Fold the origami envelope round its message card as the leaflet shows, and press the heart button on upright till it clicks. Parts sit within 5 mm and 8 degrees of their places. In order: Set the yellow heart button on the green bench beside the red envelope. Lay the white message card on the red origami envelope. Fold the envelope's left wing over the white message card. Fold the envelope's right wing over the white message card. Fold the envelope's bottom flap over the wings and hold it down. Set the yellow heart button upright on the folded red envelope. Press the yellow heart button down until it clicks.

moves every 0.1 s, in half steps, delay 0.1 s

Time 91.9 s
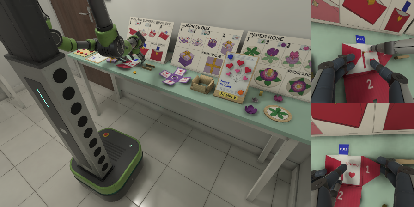C542 R452656554509593536587510452071t500455646i512544647m488543646e439584444 L429658557566571526562469428035t500527645i512475647m488475646e342584490

R462470532484498498500 Lm500498501
R458482537482498498500
R457496541480498500500
R461514542478498500500 Lm500497501
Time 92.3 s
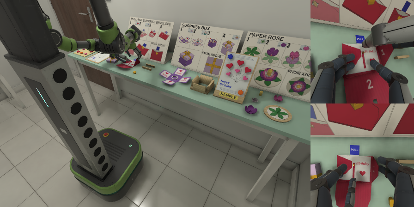C542 R445652559510596528588504453071t500455646i512544647m488543646e440583451 L429658557566571526562469428035t500527645i512475647m488475646e342584490

R469528539478500500500
R481536530480500500500
R492536521484500500500
R503528510488498501500
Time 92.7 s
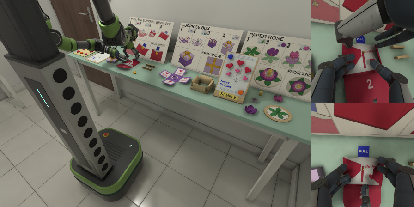C542 R441656565510598516588499453071t500455646i512544647m488543646e440579465 L429658557566571526562469428035t500527645i512475647m488475646e342584490

R509520505
R510514499496500500500 Lm500496501
R506510499
hold
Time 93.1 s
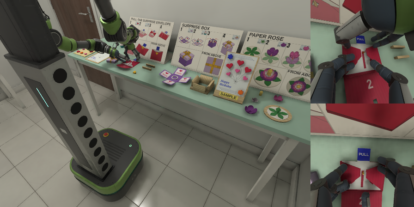C542 R441661567510599510589496454071t500455645i512544647m488543646e441576472 L429658557566571526562469428035t500527645i512475647m488475646e342584490

hold
Lm500496501
hold
hold
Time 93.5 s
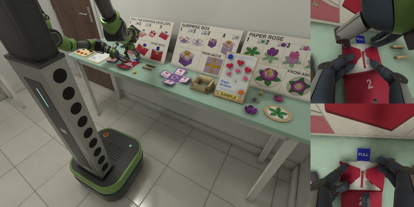C542 R442661567510599510589496454071t500455645i512544647m488543646e441576472 L429658557566570526562469428035t500527645i512475647m488475646e342584490

hold
hold
L489482491
L476468479502500500500t500504500i500496500m500491501
L455460457511500509500t500507500i500492500m500490500
